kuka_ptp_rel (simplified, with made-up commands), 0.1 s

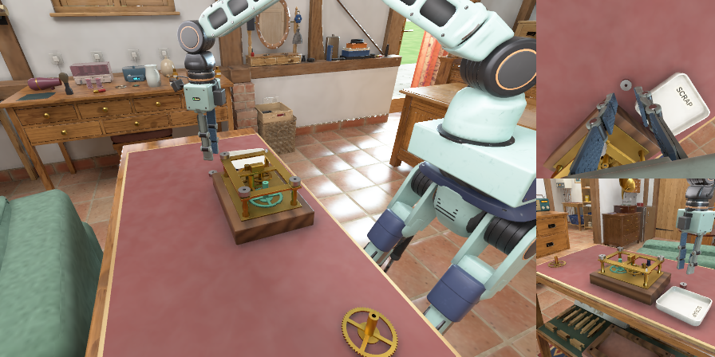R joints 25 54 -9 64 9 62 -4, 581 -319 100, 0 0 -100, -51 -86 0, 34. Torso joints 375. Base. Camera 673 398 428, -29 -81 -52, -94 35 -1

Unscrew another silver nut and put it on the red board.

PTP_REL {A1 -2.81, A2 -2.83, A3 -2.67, A4 3.02, A5 1.93, A6 0.61, A7 11.88}
